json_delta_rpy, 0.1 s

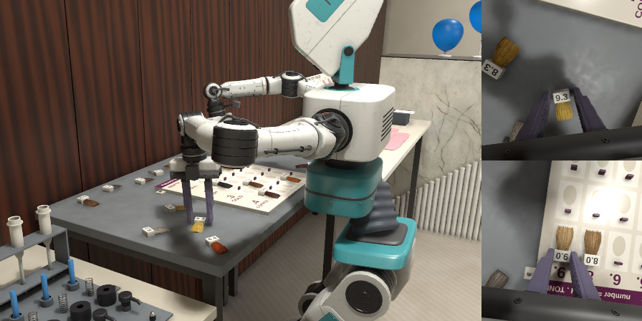R 517 -157 24, -26 2 -97, 6 100 1, 29. L 344 331 13, -7 -2 -100, -95 -30 7, 43. Base. Camera -259 1323 524, 42 -86 -29, -90 -44 1

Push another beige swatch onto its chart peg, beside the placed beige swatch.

{"right": {"position": {"x": 0.1, "y": -1.0, "z": -1.8}, "grip": 0.13}}
